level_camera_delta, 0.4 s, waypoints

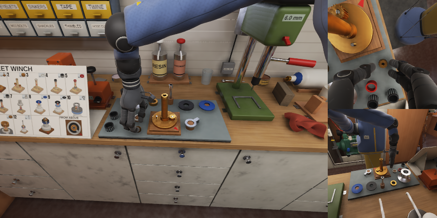R -113 436 442, -1 100 -2, -41 -2 -91, 33, tips 0 -28 177, 15 27 178, -15 27 178. Camera 499, 0 63 77, 100 0 0

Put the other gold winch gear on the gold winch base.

R501522501500500500485t500509500i500493500m500491500
